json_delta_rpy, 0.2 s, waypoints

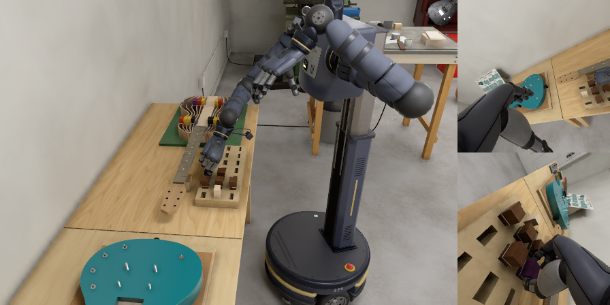R 559 106 55, 40 -15 -90, 35 94 0, 16, tips 15 24 125, 16 67 125, 6 43 73, -10 40 65, -22 39 59. L 399 382 463, 0 0 -100, -100 0 0, 96, tips 15 12 123, 21 -106 124, 4 -106 125, -13 -107 122, -28 -104 102. Base. Camera 739 1315 877, -18 -84 -52, -97 23 -3

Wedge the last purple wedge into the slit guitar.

{"right": {"grip": 0.00, "thumb": {"thumb_x": 1.8, "thumb_y": 16.0, "thumb_z": -3.9}, "index": {"index_x": 2.0, "index_y": -14.6, "index_z": -3.9}, "middle": {"middle_x": 0.0, "middle_y": 0.0, "middle_z": -3.0}, "ring": {"ring_x": 0.0, "ring_y": 0.0, "ring_z": -3.0}, "little": {"little_x": 1.0, "little_y": 0.0, "little_z": -2.0}}, "left": {"position": {"x": 0.0, "y": -0.2, "z": 0.1}}}
